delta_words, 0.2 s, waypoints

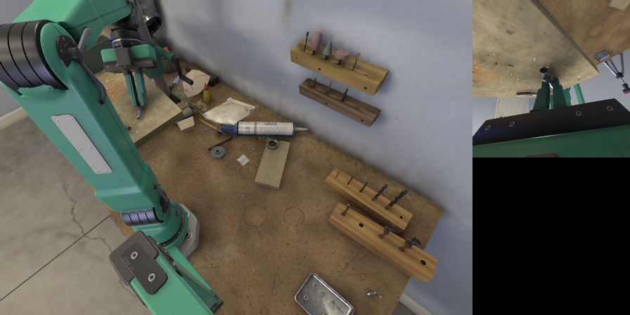R -264 365 454, 7 77 -64, 99 0 10, 8. Camera 697, -5 80 59, 100 6 0

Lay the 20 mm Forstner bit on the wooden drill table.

R right 0 tipaway 0 open 26
